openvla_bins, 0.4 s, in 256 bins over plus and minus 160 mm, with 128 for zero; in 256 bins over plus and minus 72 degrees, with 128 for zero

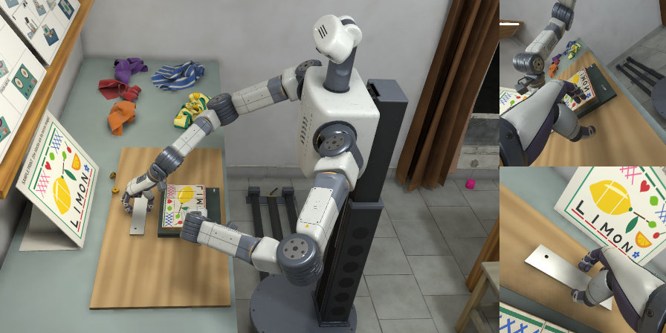R -376 142 1741, -7 79 61, -99 -1 -11, 46, tips 15 17 124, 24 78 126, 6 78 126, -10 41 65, -21 39 60. L -156 202 1587, -10 61 78, 6 79 -61, 58, tips 15 -10 124, 24 -83 126, 6 -84 126, -10 -40 66, -21 -39 59. Base. Camera 2029, 7 -79 -61

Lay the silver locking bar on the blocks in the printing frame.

127 132 131 128 128 128 73 129 131 127 128 125 127 128 125 127 128 128 128 128 128 128 128 128 128 128 128 128 154 128 128 128 128 128 128 128 128 128 128 128 128 128 128 128 128 128 128
